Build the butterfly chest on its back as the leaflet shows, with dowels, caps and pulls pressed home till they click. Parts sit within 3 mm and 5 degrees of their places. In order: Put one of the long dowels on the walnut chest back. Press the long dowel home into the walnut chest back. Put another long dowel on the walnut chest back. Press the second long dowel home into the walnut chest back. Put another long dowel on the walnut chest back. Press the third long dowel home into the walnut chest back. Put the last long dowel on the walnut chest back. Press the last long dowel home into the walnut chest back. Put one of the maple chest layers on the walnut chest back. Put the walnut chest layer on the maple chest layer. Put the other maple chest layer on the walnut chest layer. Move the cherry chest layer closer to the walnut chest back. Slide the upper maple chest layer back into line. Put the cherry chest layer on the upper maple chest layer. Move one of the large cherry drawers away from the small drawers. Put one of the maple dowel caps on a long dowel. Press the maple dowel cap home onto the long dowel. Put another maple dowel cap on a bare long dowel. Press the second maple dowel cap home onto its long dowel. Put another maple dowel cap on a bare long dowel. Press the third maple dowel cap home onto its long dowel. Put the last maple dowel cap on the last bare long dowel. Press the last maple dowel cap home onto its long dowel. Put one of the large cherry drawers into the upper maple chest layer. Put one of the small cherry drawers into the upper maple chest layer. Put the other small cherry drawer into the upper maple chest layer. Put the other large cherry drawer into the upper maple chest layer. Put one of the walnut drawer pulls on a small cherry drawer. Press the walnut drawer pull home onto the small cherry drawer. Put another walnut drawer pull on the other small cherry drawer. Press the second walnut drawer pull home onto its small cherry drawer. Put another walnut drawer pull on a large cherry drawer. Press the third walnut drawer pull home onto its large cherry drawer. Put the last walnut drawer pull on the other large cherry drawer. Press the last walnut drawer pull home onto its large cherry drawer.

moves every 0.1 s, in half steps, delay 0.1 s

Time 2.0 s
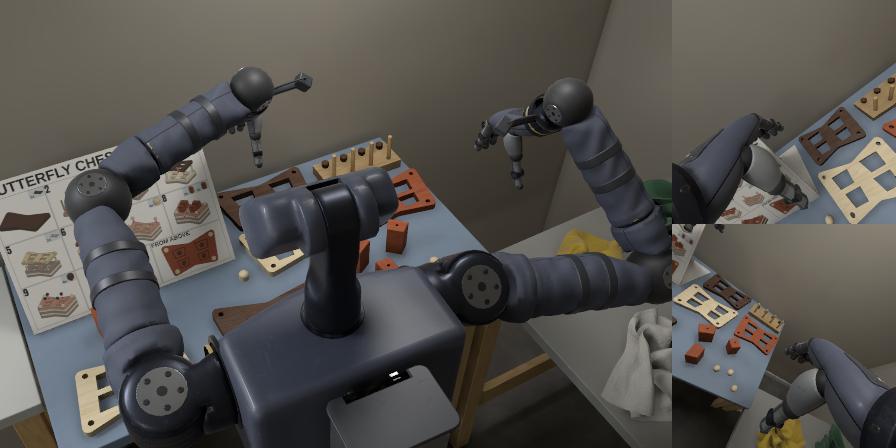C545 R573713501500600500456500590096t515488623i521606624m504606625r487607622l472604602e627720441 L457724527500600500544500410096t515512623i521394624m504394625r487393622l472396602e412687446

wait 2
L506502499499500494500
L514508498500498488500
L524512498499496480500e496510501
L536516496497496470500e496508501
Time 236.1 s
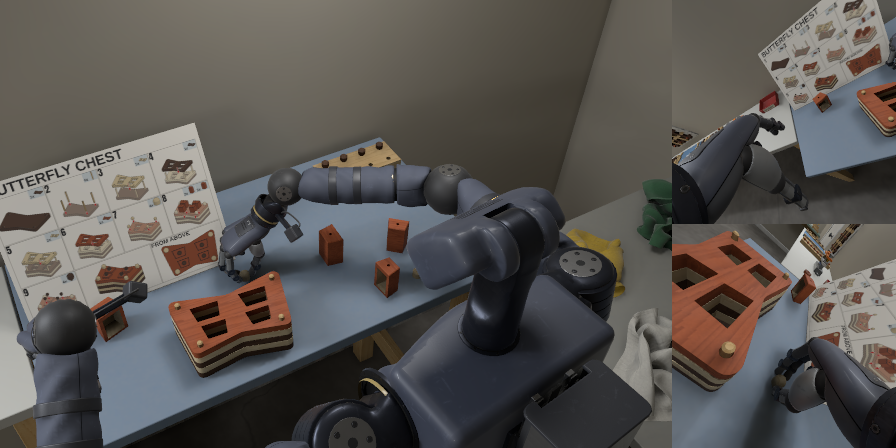C545 R453786499500600500406500465014t516530624i524560626m506560626r490540562l479540556e553730502 L405727404500600500566501425096t515513623i524395624m506394626r490460566l479461559e435718316

hold
R500496500r500501497l500501498
R500486500t500508499
R504470497l500501498
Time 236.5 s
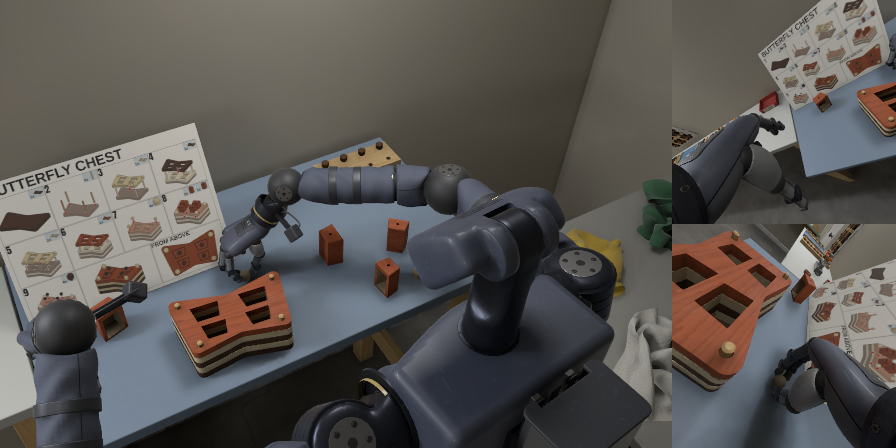C545 R453786499500600500406500465014t516530624i524560626m506559625r490541559l478540553e553730503 L405727404500600500566501425096t515513623i524395624m506394626r490460566l479461559e435718316

R509458492500500498500t500508498i499496498r500501498e508470509
R517448483l500501499e514460514
R529436469l500501499
R540428459498500498500t501509498r499501499
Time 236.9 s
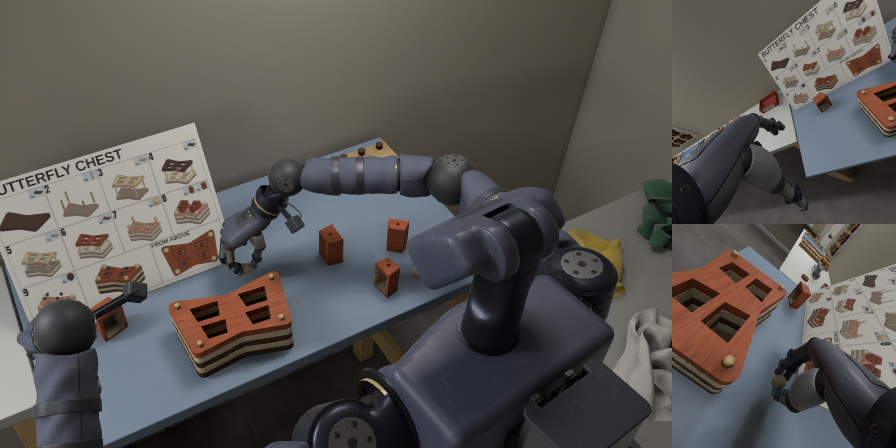C545 R455776496501600500406501465014t515530624i523559625m506559625r490542557l478541552e557722506 L405728404500600500566500425096t515513623i524395624m506394626r490460566l479461559e435718316

R545428452i500495499m500496499
R545436452t501510497m500495498
R541448457r500501500
R535470464e526470508
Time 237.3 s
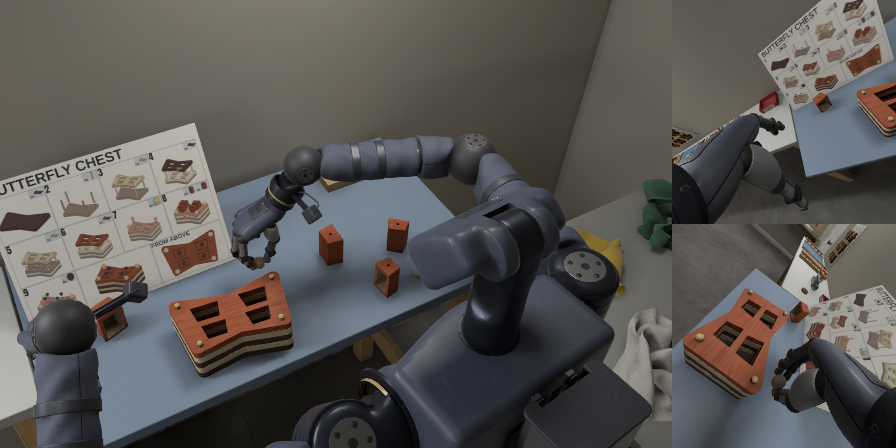C545 R465762487501600500406501465014t515531624i524559625m506559625r490542556l478542551e565714509 L405727404500600500566501425096t515513623i524395624m506394626r490460566l479461559e435718316

R524494474498500498500e517486505
R514508486
hold
R500502500500498498500
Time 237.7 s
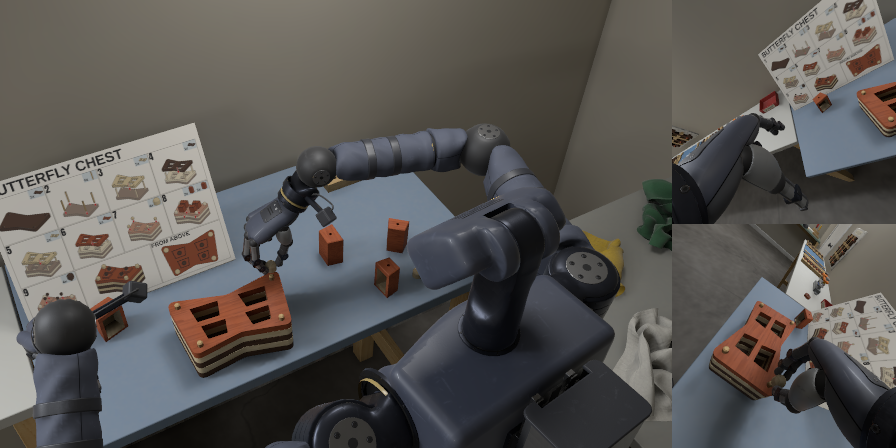C545 R469760482502600499406501465014t515531624i524559625m506559625r490543556l478542551e568713510 L405727404500600500566501425096t515513623i524395624m506394626r490460566l479461559e435718316

hold
R500500498
hold
hold
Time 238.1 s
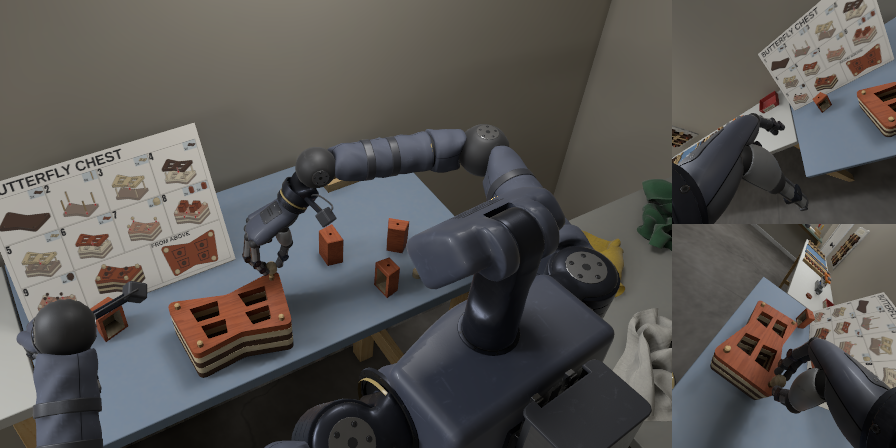C545 R469760482502600499407502464014t515531624i524559625m506559625r490543556l478542551e567713510 L405727404500600500566501425096t515513623i524395624m506394626r490460566l479461559e435718316

hold
R500508500
R498518500
R498520500
R500516502500502502500
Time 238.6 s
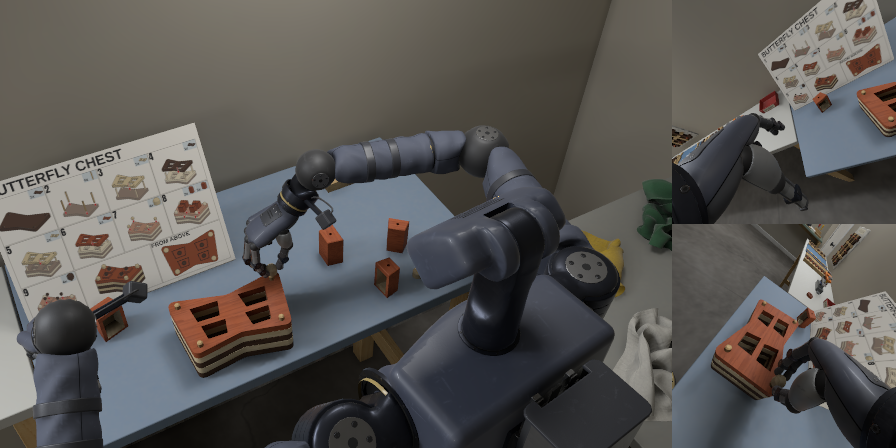C545 R469763482503600499407502464014t515531624i524559625m506559625r490543556l478542551e567714510 L405727404500600500566501425096t515513623i524395624m506394626r490460566l479461559e435718316

R502514502
R502512500
hold
R500502500
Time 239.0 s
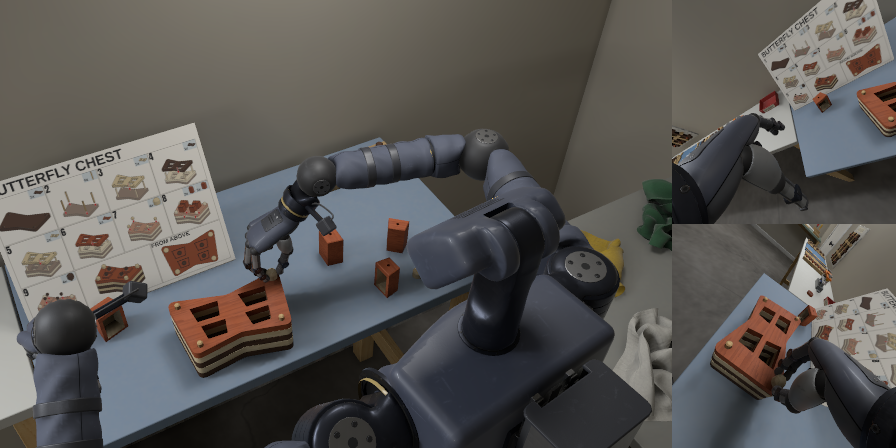C545 R469766482502600499406501465014t515530624i524559625m506559625r490543556l478542551e567716510 L405727404500600500566501425096t515513623i524395624m506394626r490460566l479461559e435718316

hold
hold
hold
R500500500t501505499i499497499m500498499
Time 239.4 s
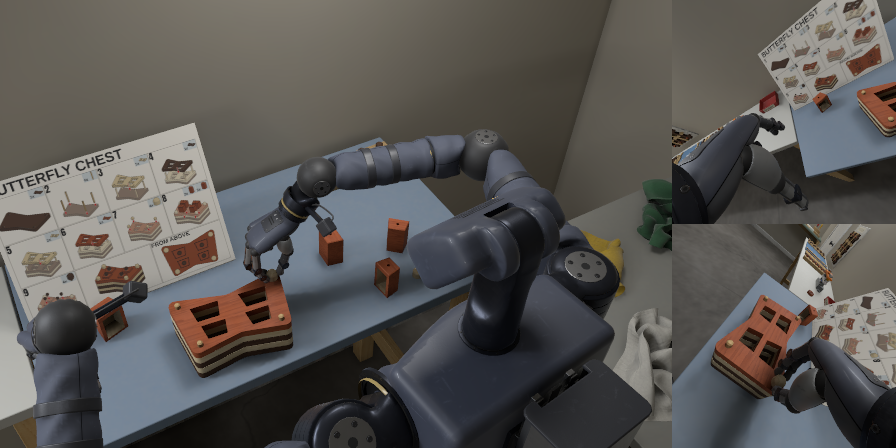C545 R469766482502600499406501465014t515530624i524559625m506559625r490543556l478542551e568716510 L405727404500600500566501425096t515513623i524395624m506394626r490460566l479461559e435718316

R500502500t500499500i500499500m500499500
Rt500499500i500502500m500502500
R500496500t500498500i500503500m500503500
R500482500t500497500i500504500m500504500
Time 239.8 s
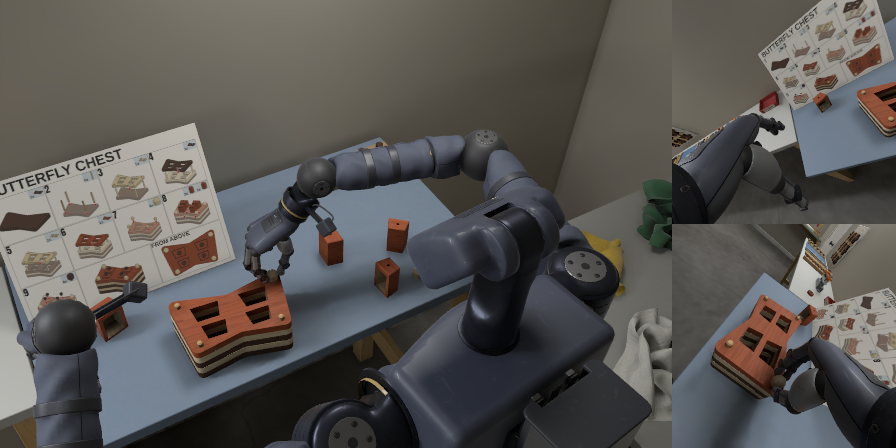C545 R469766482502600499406501465018t515528624i524561625m506561625r490543556l478542551e568716510 L405727404500600500566501425096t515513623i524395624m506394626r490460566l479461559e435718316

R498468498503500504500t500493500i500510500m500509500r500499502l500499501
R487472494t500494500m500508500r500500504l500500503
R476486488t500498500m500506500r500498506l500499504
R472500488i499502500r500499503
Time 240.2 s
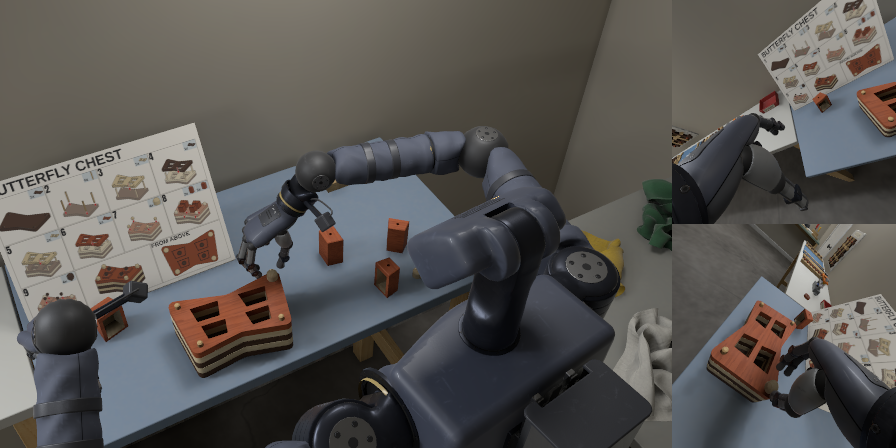C545 R466761481500600500406500465033t515522624i524570625m506570625r490542560l478541554e565714509 L405727404500600500566501425096t515513623i524395624m506394626r490460566l479461559e435718316

R476508492r500500502l501497504
R489514496r500500502l501498503e489500496
R498518498l501499503
R502524502r500500502
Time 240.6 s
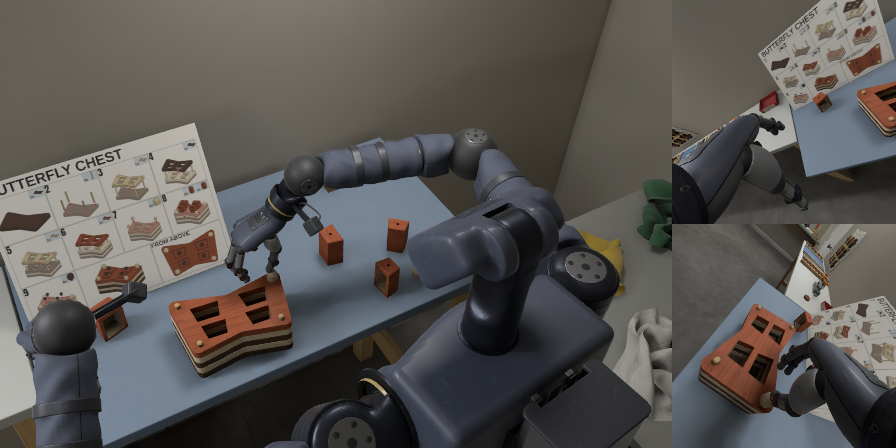C545 R463762479500600500406500465032t515524624i523571625m506570625r490541563l478539558e562714508 L405727404500600500566501425096t515513623i524395624m506394626r490460566l479461559e435718316

R500530502r500500502l500500502
R500530502
Rr500499501
Rt500499501r500499501
